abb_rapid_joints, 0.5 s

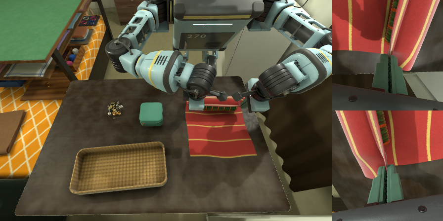R joints 123 23 -82 89 102 -103 -22, 507 -93 73, -28 0 -96, 96 -2 -28, 2. L joints 124 26 -83 89 103 -103 -26, 512 115 75, -28 1 -96, -96 2 28, 2. Torso joints 255. Base. Camera 887 -181 604, -55 -3 -84, -2 100 -2
T_ROB_R: MoveAbsJ [122.9,23.5,-81.7,88.6,101.8,-103.2,-21.7], vmax, fine, tool0;
T_ROB_R: g_MoveTo 2.3;
T_ROB_L: MoveAbsJ [124.4,25.9,-83.4,88.7,102.6,-103.4,-25.9], vmax, fine, tool0;
T_ROB_L: g_MoveTo 1.9;
Set_torso [255.2];
Set_base [0.0,0.0,0.0];

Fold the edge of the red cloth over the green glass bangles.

T_ROB_R: MoveAbsJ [121.8,21.4,-82.8,82.1,102.8,-104.1,-25.9], vmax, fine, tool0;
T_ROB_R: g_MoveTo 16.3;
T_ROB_L: MoveAbsJ [122.9,23.6,-84.5,82.0,104.0,-104.6,-29.9], vmax, fine, tool0;
T_ROB_L: g_MoveTo 15.9;
Set_base [0.1,-0.2,0.0];
